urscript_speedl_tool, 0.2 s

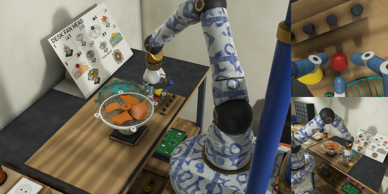R 3 922 1193, -1 100 -1, -98 -1 -20, 40, tips 0 -28 147, 24 14 147, -24 14 147. Base. Camera 960, -2 61 79, 100 4 0

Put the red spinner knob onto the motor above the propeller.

speedl(in_tool([-0.001, 0.000, 0.047, 0.00, 0.00, 0.00]), a=5)
rq_move(183)
set_thumb([0.000, 0.000, 0.000])
set_index([0.000, 0.000, 0.000])
set_middle([0.000, 0.000, 0.000])
set_base([0.000, 0.000, 0.00])
